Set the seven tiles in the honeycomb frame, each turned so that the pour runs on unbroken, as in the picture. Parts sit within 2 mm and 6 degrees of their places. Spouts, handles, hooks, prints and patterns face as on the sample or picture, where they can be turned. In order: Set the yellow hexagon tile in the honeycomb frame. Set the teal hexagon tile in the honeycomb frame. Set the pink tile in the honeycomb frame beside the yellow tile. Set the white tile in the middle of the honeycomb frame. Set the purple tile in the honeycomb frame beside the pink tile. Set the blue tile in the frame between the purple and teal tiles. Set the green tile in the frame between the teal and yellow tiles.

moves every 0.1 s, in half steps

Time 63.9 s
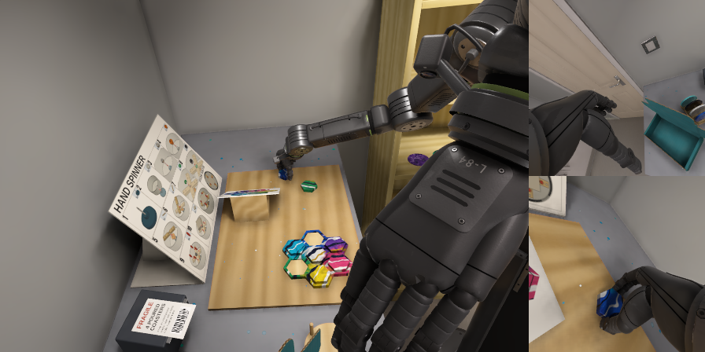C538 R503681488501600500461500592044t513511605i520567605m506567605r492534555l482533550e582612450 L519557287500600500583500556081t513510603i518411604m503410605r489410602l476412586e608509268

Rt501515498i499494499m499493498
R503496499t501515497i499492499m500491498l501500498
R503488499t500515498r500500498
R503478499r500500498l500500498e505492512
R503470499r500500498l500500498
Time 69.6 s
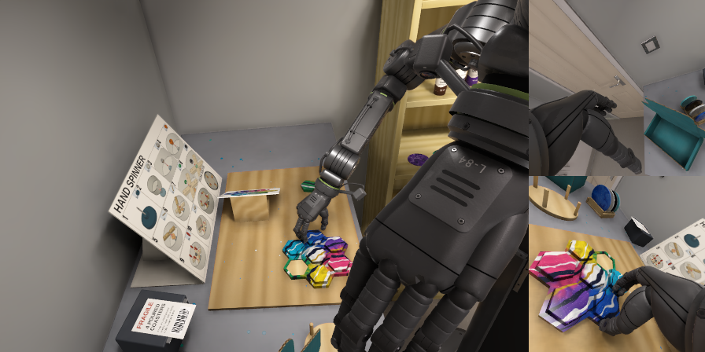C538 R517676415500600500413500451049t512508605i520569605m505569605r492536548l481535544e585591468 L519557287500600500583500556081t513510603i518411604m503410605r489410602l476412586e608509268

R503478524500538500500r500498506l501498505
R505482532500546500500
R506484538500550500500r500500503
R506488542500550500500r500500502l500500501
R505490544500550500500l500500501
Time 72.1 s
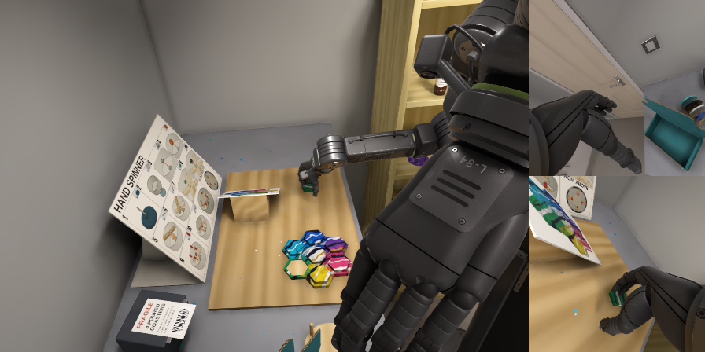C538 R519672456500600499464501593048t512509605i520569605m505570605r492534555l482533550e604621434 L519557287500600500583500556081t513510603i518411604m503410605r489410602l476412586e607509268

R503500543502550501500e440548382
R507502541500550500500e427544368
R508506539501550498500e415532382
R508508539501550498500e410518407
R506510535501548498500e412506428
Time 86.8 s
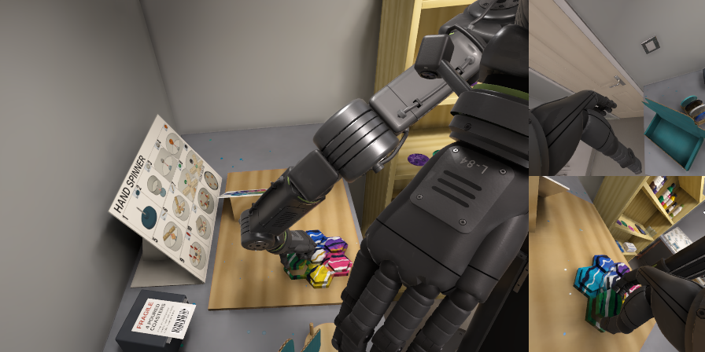C538 R505675393500600501586500551042t513511605i520565605m505565605r491536547l482535543e528573362 L519557287500600500583500556081t513510603i518411604m503410605r489410602l476412586e608509268

hold
hold
hold
hold
R503506499499502502500e508514498
R504514497e509526500
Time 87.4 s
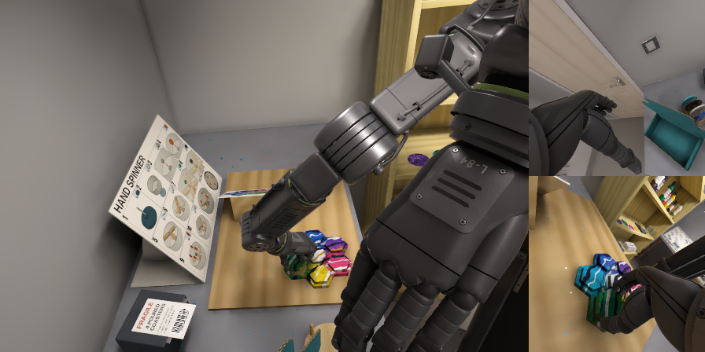C538 R505676393500600500586500550042t513511605i520565605m505565605r491536547l482535543e529574362 L519557287500600500583500556081t513510603i518411604m503410605r489410602l476412586e608509268

R504520497
R505518498
R503512499500500500500
hold
hold
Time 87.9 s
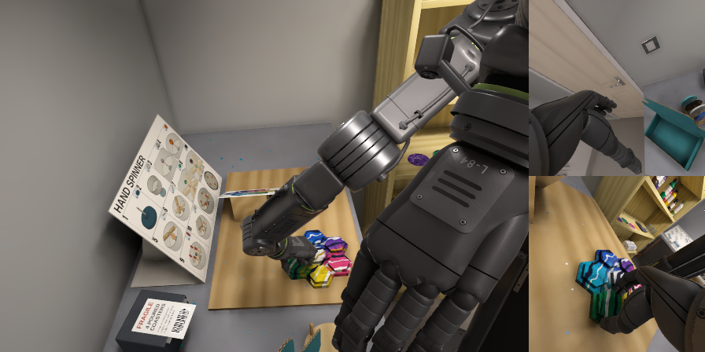C538 R505679392500600500587500550042t513511605i520565605m506565605r491536547l482535543e530578363 L519557287500600500583500556081t513510603i518411604m503410605r489410602l476412586e608508268

Rm499495499
Rt501512498
hold
Rt501506500i500497500m500497500
Rt500500501i500499500m501500500
R503498499t500499500i500501500m500501500
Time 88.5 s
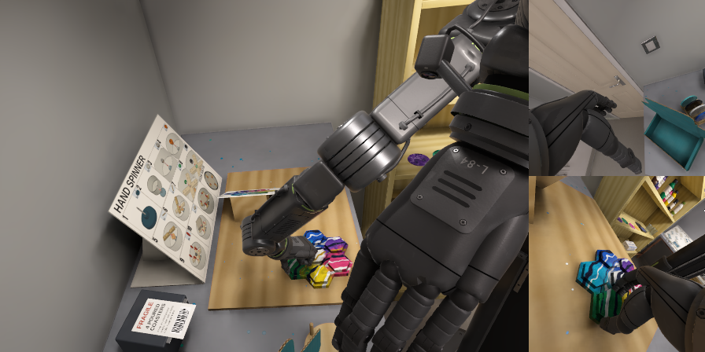C538 R505679392500600500587500550043t513510605i520566605m505565605r491536547l482535543e530578363 L519557287500600500583500556081t513510603i518411604m503410605r489410602l476412586e608508268

Rt500499500i500502500m500502500
Rt500498500i500503500m500503500
R502496501t500498500m500503500
R502492501t500499500m500503500
R502484501
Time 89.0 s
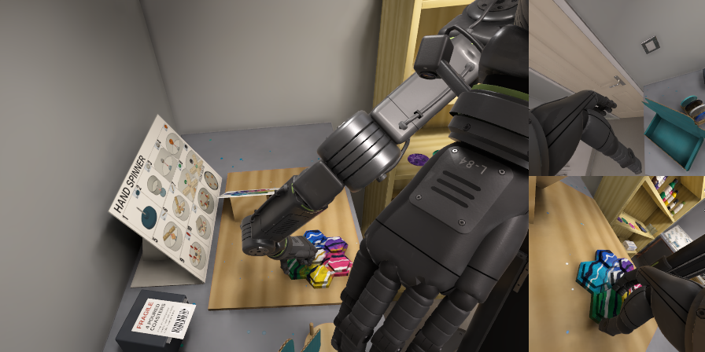C538 R505679392500600500587500550048t513508605i520569605m505568605r491536547l482535543e530578363 L519557287500600500583500556081t513510603i518411604m503410605r489410602l476412586e608508268

R503476499m500502500e493476496
R503468495i500501500r500500501l500499501e492466493
R504462489t500501500r500498505l500498505e490456494
R505454482r500499504l500499503e492450489
R506446473l501498503e495444484
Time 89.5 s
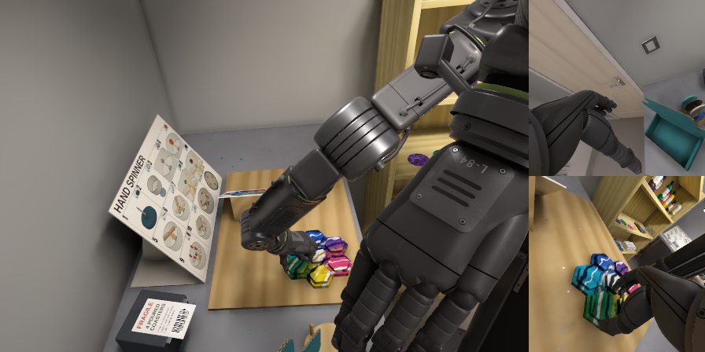C538 R505674391499600500587501550049t513508605i520569605m505569605r491535550l481534545e528570361 L519557287500600500583500556081t513510603i518411604m503410605r489410602l476412586e608509268

R507440467r501498503l501499503e502446476
R505436462e508442473
R506434460r500499503
R505436462l500500501
R507438467l500500501
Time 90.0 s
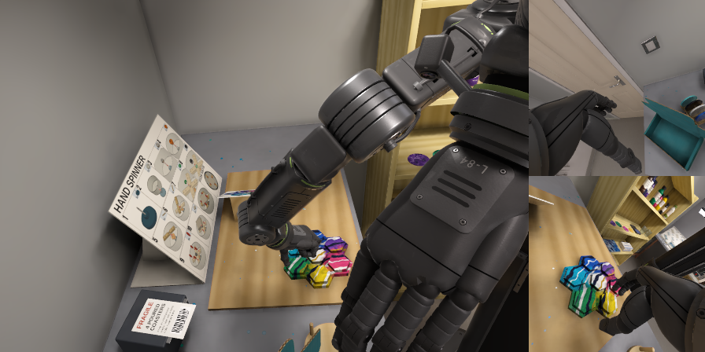C538 R505662384499600500587501550048t513508605i520569605m505569605r492533554l482532549e530558355 L519557287500600500583500556081t513510603i518411604m503410605r489410602l476412586e608509268

R505444475r500501501
R505452482e508464486
R503464490
Rr500500501
hold
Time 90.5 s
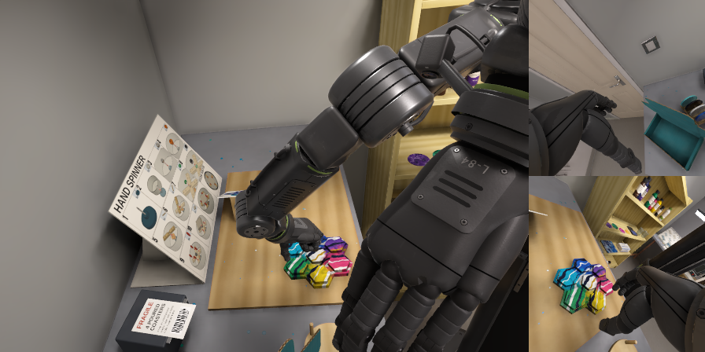C538 R506652380499600500587501550048t513508605i520569605m505569605r492534555l482532550e532551352 L519557287500600500583500556081t513510603i518411604m503410605r489410602l476412586e608508268

hold
hold
hold
hold
hold
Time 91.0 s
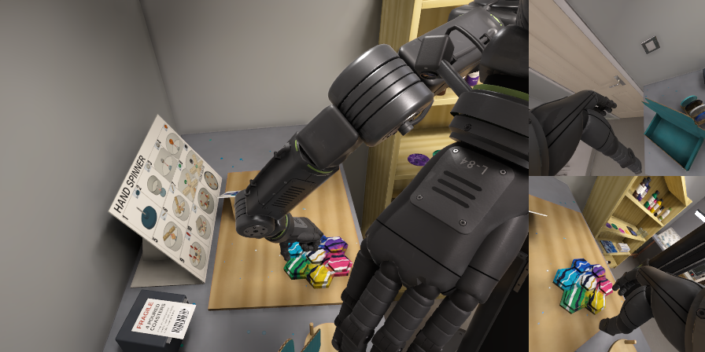C538 R506652380500600500587500550048t513508605i520569605m505569605r492534556l482532550e532551352 L519557287500600500583500556081t513510603i518411604m503410605r489410602l476412586e608508268

hold
hold
hold
hold
hold
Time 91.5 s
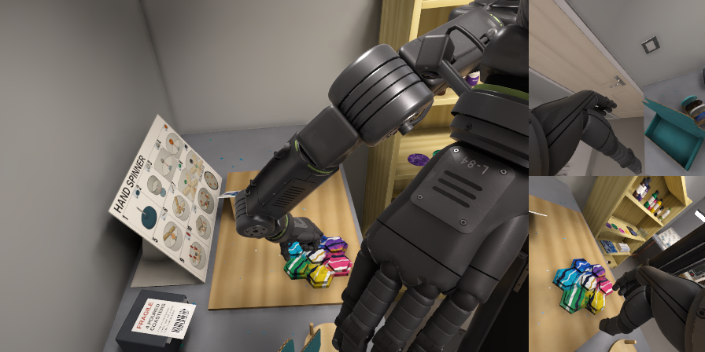C538 R506652380500600500587500550048t513508605i520569605m505569605r492534556l482532550e532551352 L519557287500600500583500556081t513510603i518411604m503410605r489410602l476412586e608508268

done
